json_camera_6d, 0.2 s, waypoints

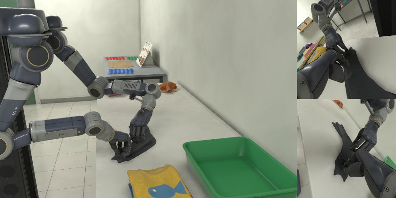R -121 231 1081, 10 91 40, 61 -37 70, 0, tips 14 41 125, 21 48 125, 3 51 127, -12 47 122, -28 49 109. L -52 182 1158, -3 97 24, 51 -19 84, 16, tips 15 -31 124, 21 -62 126, 4 -62 125, -13 -62 122, -27 -65 109. Base. Camera 1377, -1 -95 -31
{"right": {"position": [-0.121, 0.231, 1.081], "rotation": [-0.788, -0.179, 0.590, 0.609, -0.375, 0.700], "gripper": 0.000, "thumb": [0.014, 0.041, 0.125], "index": [0.021, 0.048, 0.125], "middle": [0.003, 0.051, 0.127], "ring": [-0.012, 0.047, 0.122], "little": [-0.028, 0.049, 0.109]}, "left": {"position": [-0.052, 0.182, 1.158], "rotation": [-0.860, -0.143, 0.489, 0.509, -0.191, 0.839], "gripper": 0.016, "thumb": [0.015, -0.031, 0.124], "index": [0.021, -0.062, 0.126], "middle": [0.004, -0.062, 0.125], "ring": [-0.013, -0.062, 0.122], "little": [-0.027, -0.065, 0.109]}, "base": [0.000, 0.000, 0.000]}

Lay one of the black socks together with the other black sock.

{"right": {"position": [-0.121, 0.231, 1.081], "rotation": [-0.788, -0.180, 0.589, 0.609, -0.368, 0.702], "gripper": 0.000, "thumb": [0.017, 0.061, 0.118], "index": [0.020, 0.039, 0.121], "middle": [0.004, 0.042, 0.123], "ring": [-0.012, 0.047, 0.122], "little": [-0.028, 0.049, 0.109]}, "left": {"position": [-0.058, 0.189, 1.158], "rotation": [-0.862, -0.137, 0.487, 0.506, -0.191, 0.841], "gripper": 0.015, "thumb": [0.015, -0.031, 0.125], "index": [0.021, -0.061, 0.125], "middle": [0.004, -0.062, 0.125], "ring": [-0.013, -0.062, 0.122], "little": [-0.027, -0.065, 0.109]}, "base": [0.001, 0.000, 0.000]}
